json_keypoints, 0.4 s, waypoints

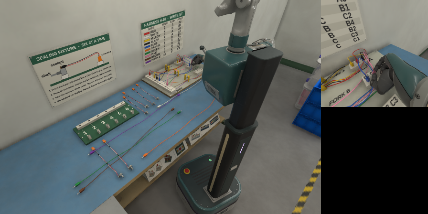R 619 -185 849, 43 57 -70, 82 -57 4, 0, tips 17 36 106, 19 56 108, 6 46 62, -10 43 56, -22 42 51. Base. Camera -539 655 1608, 68 -33 -65, -45 -90 -1
{"arm": {"points": [568.2, -253.9, 933.8, 611.0, -179.8, 849.1, 627.5, -191.1, 849.8], "thumb": [16.9, 35.8, 105.7], "index": [18.6, 55.9, 107.7], "middle": [6.1, 45.7, 62.1], "ring": [-10.2, 43.0, 55.8], "little": [-22.0, 42.0, 50.7]}, "base": [0.0, 0.0, 0.000]}

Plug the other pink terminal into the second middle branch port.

{"arm": {"points": [567.3, -254.5, 921.4, 610.0, -180.3, 836.7, 626.5, -191.7, 837.4], "thumb": [19.7, 56.8, 92.7], "index": [23.0, 35.9, 92.6], "middle": [6.1, 45.7, 62.3], "ring": [-10.4, 43.0, 55.7], "little": [-22.4, 42.1, 50.8]}, "base": [-0.1, 0.0, 0.000]}
